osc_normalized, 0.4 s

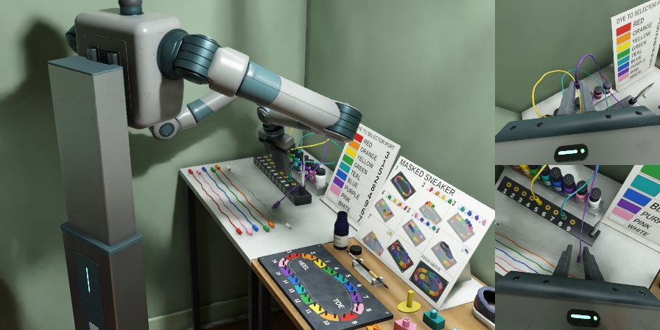R 539 -166 955, 36 7 -93, -10 -99 -11, 27. L 753 -80 1052, 52 -61 -59, -77 -63 -2, 12. Base. Camera -1036 -1377 1813, 69 61 -39, 66 -75 -1

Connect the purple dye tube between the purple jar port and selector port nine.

[-0.133, 0.003, -0.223, -0.053, 0.551, -0.042, 0.58, 0.002, 0.001, -0.002, 0.000, 0.000, 0.000, 0.99, 0.000, 0.000, 0.000]
